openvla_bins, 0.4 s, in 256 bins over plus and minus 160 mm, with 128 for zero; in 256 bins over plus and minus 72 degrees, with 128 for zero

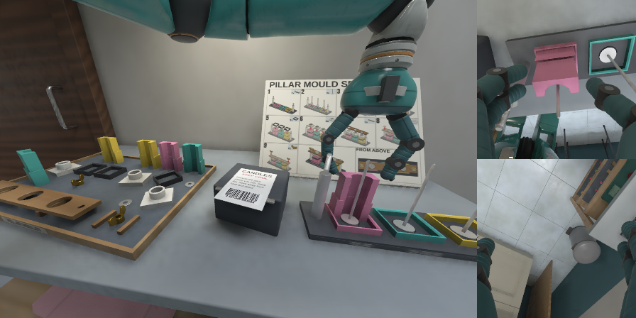R 400 -37 -164, 0 93 37, -42 -34 84, 126, tips 0 -75 146, 12 74 147, -12 74 147. L 205 14 270, -5 97 24, 93 13 -33, 62, tips 0 40 145, 12 -37 147, -12 -40 147. Base. Head 40 22. Camera 221, 0 -93 -37

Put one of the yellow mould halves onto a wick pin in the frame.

128 128 128 128 128 128 255 128 128 128 128 128 128 128 128 128 80 89 149 127 129 128 126 128 128 128 128 128 128 128 128 128 128 128 128 128 128
